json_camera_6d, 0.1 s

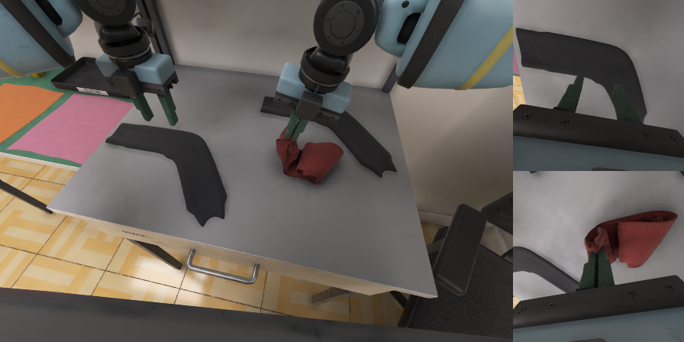R 72 -76 424, -18 53 83, 95 32 0, 3. L -201 -114 440, 0 58 81, 97 20 -14, 47. Base. Head 5 55. Camera 507, 0 -57 -82
{"right": {"position": [0.072, -0.076, 0.424], "rotation": [0.265, -0.787, 0.556, 0.947, 0.321, 0.003], "gripper": 0.003}, "left": {"position": [-0.201, -0.114, 0.440], "rotation": [0.241, -0.789, 0.565, 0.971, 0.199, -0.136], "gripper": 0.047}, "base": [0.000, 0.000, 0.000], "head": [0.085, 0.959]}

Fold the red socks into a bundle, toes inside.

{"right": {"position": [0.078, -0.077, 0.420], "rotation": [0.265, -0.788, 0.556, 0.943, 0.331, 0.020], "gripper": 0.000}, "left": {"position": [-0.201, -0.114, 0.440], "rotation": [0.241, -0.789, 0.565, 0.971, 0.199, -0.136], "gripper": 0.047}, "base": [0.000, 0.000, 0.000], "head": [0.083, 0.958]}
